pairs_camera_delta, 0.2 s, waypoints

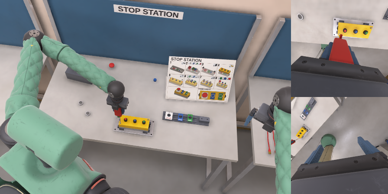R 428 125 971, -2 55 84, 80 51 -31, 110. L -151 75 1503, -2 54 84, 96 24 -14, 42. Base. Camera 1525, 2 -54 -84

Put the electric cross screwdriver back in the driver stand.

R: position x=+0 y=+0 z=+0 | L: position x=-2 y=+1 z=+6 rotation rx=+0.0 ry=-0.1 rz=+0.0 grip=-11 | base forward=+0 left=+0 turn_left=+0.0
